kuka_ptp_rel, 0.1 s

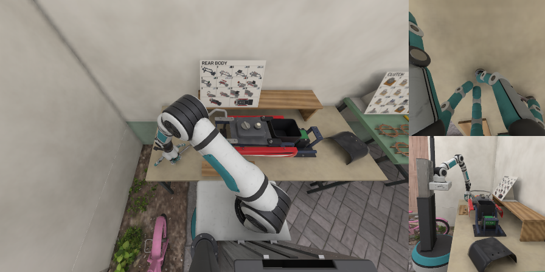R joints -51 53 100 -4 30 121, 391 393 29, 0 -7 -100, 40 -92 6, 157, tips 0 -127 121, 12 -5 147, 69 95 129, -10 13 147, -15 -5 147. Torso joints 713. Base. Head 0 57. Camera 12 190 906, 54 0 -84, 0 -100 0

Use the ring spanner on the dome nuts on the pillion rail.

PTP_REL {A1 -0.01, A2 -0.87, A3 0.38, A4 0.06, A5 0.49, A6 -0.06}
GRIP(157.6)
